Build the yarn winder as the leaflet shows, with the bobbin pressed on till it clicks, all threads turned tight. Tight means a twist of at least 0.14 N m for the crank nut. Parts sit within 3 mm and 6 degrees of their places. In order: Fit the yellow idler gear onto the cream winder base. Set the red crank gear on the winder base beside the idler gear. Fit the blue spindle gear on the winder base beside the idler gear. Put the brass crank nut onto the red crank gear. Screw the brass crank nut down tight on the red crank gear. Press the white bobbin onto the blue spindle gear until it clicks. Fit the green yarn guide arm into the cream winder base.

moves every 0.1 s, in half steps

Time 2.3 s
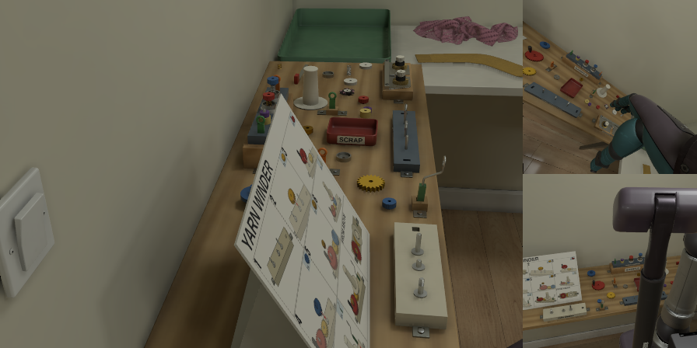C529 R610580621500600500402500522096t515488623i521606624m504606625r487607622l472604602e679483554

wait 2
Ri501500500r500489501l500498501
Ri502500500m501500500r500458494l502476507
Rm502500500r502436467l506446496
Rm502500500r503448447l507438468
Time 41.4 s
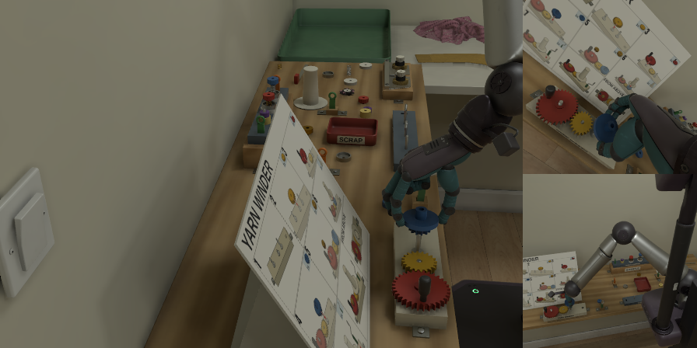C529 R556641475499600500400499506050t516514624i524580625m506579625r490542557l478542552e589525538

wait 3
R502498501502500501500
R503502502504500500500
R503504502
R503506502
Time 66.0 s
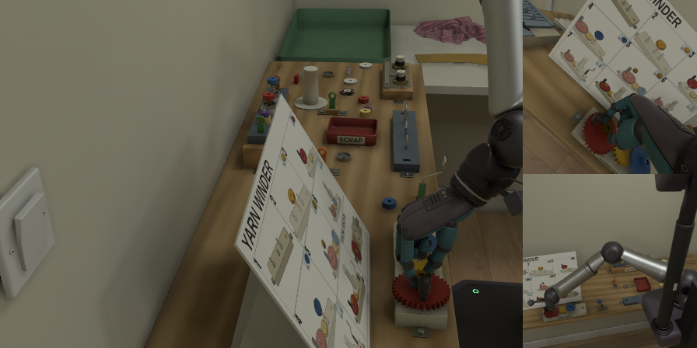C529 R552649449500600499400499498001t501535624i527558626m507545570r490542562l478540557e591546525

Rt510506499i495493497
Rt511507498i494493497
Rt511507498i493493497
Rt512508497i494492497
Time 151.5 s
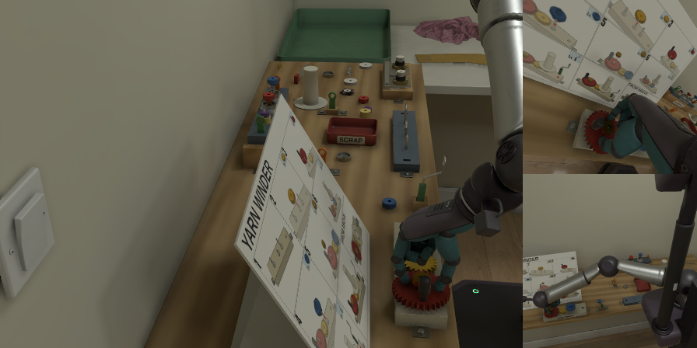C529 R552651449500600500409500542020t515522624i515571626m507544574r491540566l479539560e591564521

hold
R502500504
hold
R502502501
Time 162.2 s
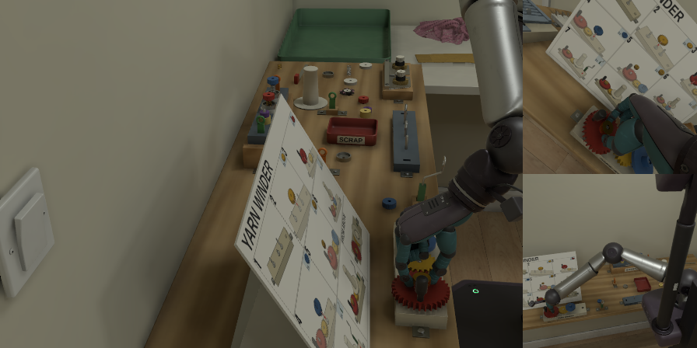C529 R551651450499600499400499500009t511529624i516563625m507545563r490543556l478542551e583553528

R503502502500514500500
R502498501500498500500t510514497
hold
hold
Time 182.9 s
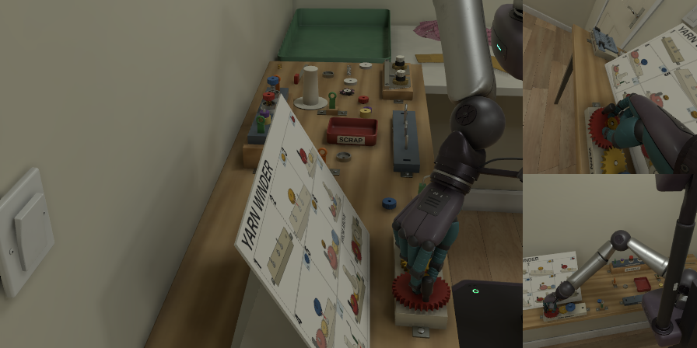C529 R554651450499600500429500430004t515540624i515574625m507545563r490542556l478542551e573546542

R503502502500522500500
R503502502500544500500
R502502504502562501500
R502502504502570501500
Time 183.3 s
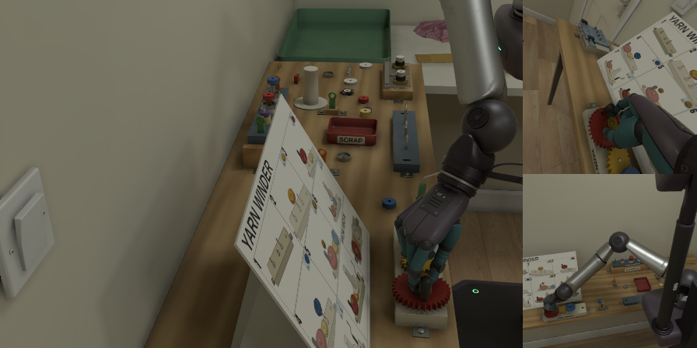C529 R555651450499600500417499445004t514541624i517575625m507545563r490542556l478542551e575546539

R501502505502572501500
R501498503500490500500t505511497i499488498r500501500
hold
Rt508511497
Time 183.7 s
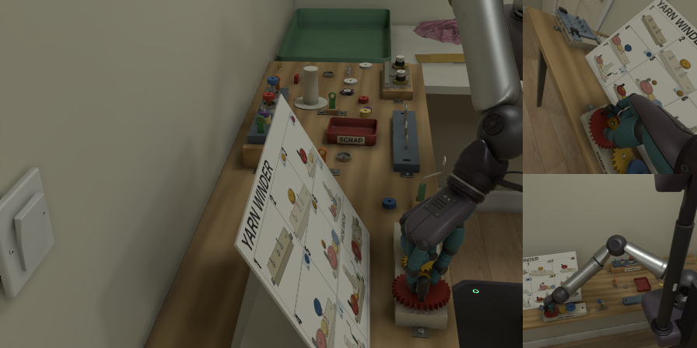C529 R555651449499600500412499453004t514540624i516574625m507545563r490543556l478542551e577547537

hold
hold
R502498501500500500500t503509497i500491499
Rt501503499i500497500
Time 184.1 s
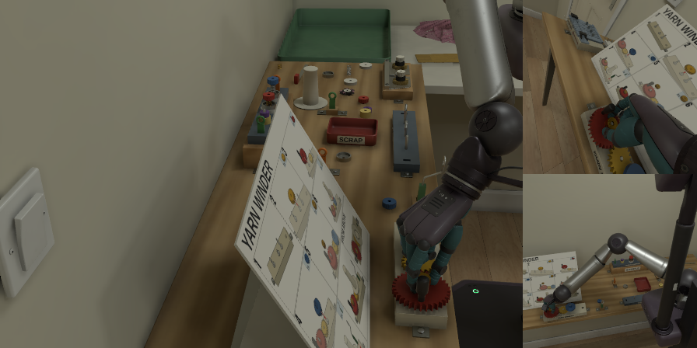C529 R555651449499600500414500449004t515540624i516574625m507545563r490543556l478542551e576546538

Rt500499500i500501500
Rt500497500i500503500
Rt500495500i500505500
Rt500475500i500513500m500499505r500500503l500498504
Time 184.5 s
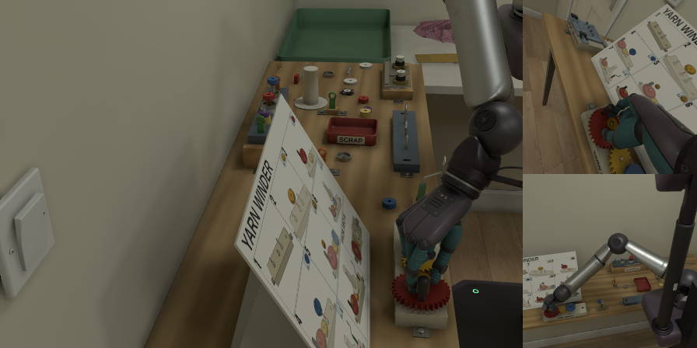C529 R554651449499600500414500449008t515537624i516577626m507545563r490543556l478542551e576546538

Rt500474499i499509500m500498507r500499504l500499503
Rt500478499m500498508r500498507l501498506
Rt500492499i499499499m500500506
R503498502t500501500i500495499m500501504r499500503l500500503
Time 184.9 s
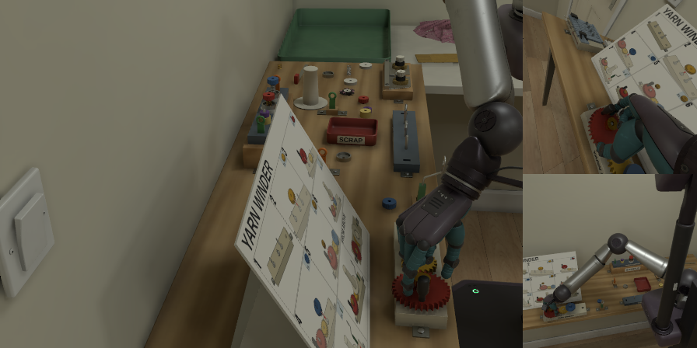C529 R554651449499600500414500449037t515512624i515586626m507542571r490541563l479539556e576547537

Ri500492500m500501503r500500502l500500502
Rr500500502l500500502
Rr500499503
Rt500501500r500499501
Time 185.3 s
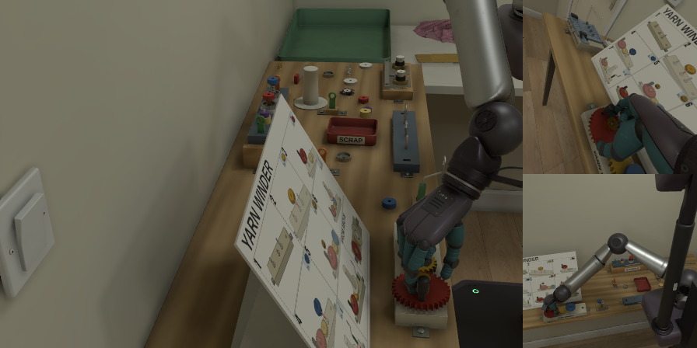C529 R555651449499600500414500449030t515515624i515578626m507543574r490540566l478539559e576546537

Rr500499501
R502498501500498500500
R503498502500482500500
R502498504500464500500
R501498505500452500500
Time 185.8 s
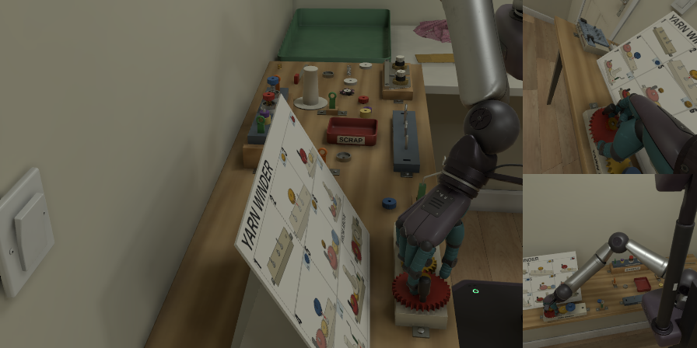C529 R555651449499600500421500439030t515516624i515578626m507543574r490540566l478539559e575546539

R500498504500462500500
hold
R501498503
R502498504
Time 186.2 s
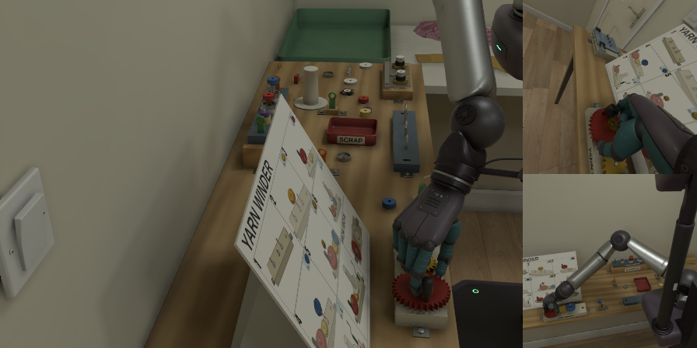C529 R554651450499600500429500429030t515516624i515578626m507543574r490540566l478539559e573546542

hold
hold
hold
Rt500505501i500495500
hold
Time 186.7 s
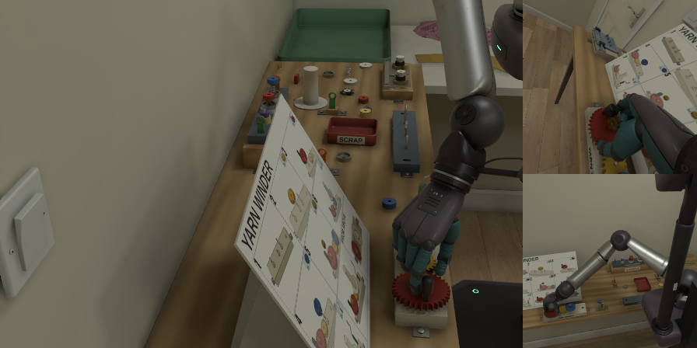C529 R554651450499600500429500429029t515516624i515577626m507543574r490540566l478539559e572545542

Rt500504500i500495500
Rt500505500i500500499
Rt500505500i500501500
hold
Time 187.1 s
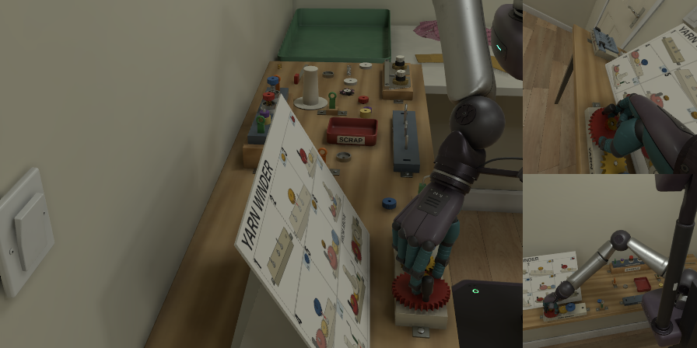C529 R554651450499600500429500429021t515523625i515576625m507543574r490540566l478539559e572545542

Rt500505500
R501500503t500505500
Rt500505500
R501502503t500505500
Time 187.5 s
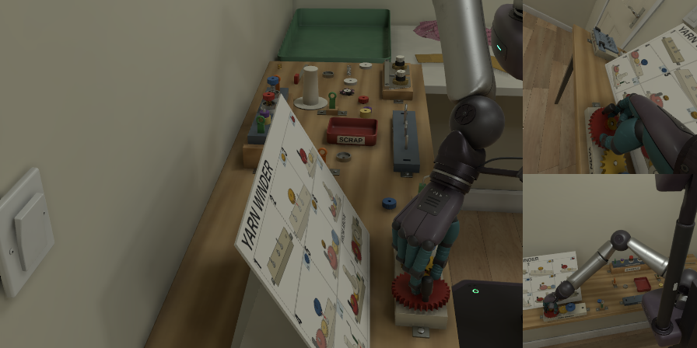C529 R554651450499600500429500429016t516529625i515577626m507543574r490540566l478539559e572545542

Rt499504500
R503502502t499504500
Rt500505500
Rt500505500
Rt500505500
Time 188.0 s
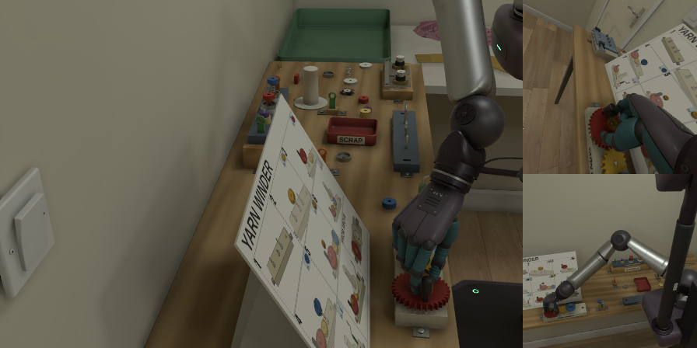C529 R554651450499600500429500429011t515533625i515577626m507543574r490540566l478539559e572545542

Rt500506500
Rt500506500
Rt500506499
Ri500496500
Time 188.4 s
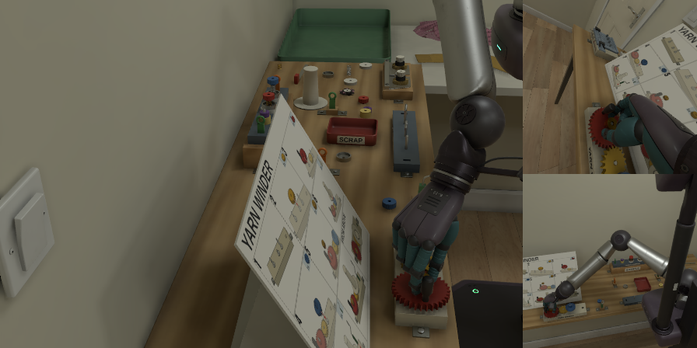C529 R554651450499600500429500429006t515539625i515577626m507543574r490540566l478539559e572545542

Rt501508497i501491499m500500499r500501499
R502500501t501512495i501486497m500500497r500500497l501500497
Rt501514495i502485497
Rm500500497r500500497
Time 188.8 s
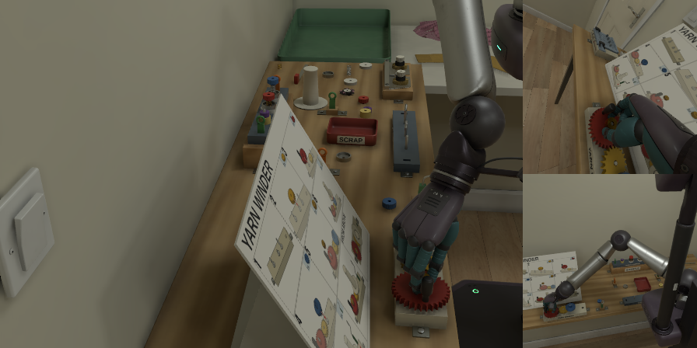C529 R554651450499600500429500429003t515540624i515574625m507543572r490540564l479539557e572546542

R502502504m500500497r500500497l501500498
Rm500500497r500500497l500500498
Rt501512496i501488498m500500497r500500497l500500498
Rt501513495i501487497m500500497r500500497l500500498
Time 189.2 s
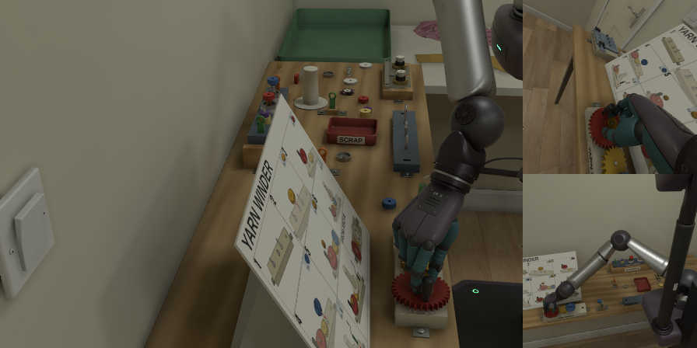C529 R554651450499600500429500429003t516541624i515574625m507543568r490540560l479540554e572546542

Rm500500497l500501498
Rm500500497r500501498l500501498
Ri501486498m500500497r500501498
hold
R502500501500508500500m500501498r499501499l500501499
